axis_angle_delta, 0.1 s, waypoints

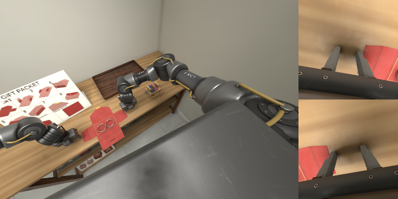R 517 -59 14, 17 1 -98, 15 -99 2, 57. L 458 336 14, 17 4 -98, 15 -99 -2, 39. Base. Camera 113 -31 695, 50 -24 -83, -44 -90 0

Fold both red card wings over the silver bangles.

right position: -0.1 0.7 0.0; rotation: -0.99 -0.02 0.14 0.2; gripper: 6.0
left position: 0.4 -0.6 0.0; rotation: 0.01 -0.01 1.00 0.4; gripper: 4.0
